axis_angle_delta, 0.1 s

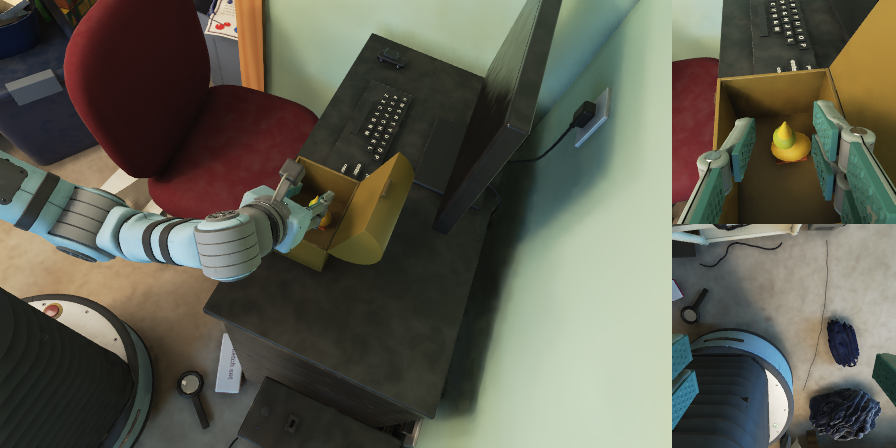R 454 -212 686, 0 0 -100, 0 -100 0, 120. L 489 460 847, 10 78 -62, 99 -12 0, 42. Camera 599 130 1411, -8 48 -87, 91 39 13

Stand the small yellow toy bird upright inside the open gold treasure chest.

right position: 0.0 0.0 0.0
left position: -0.2 -1.8 3.9; rotation: 0.21 0.54 0.81 0.6
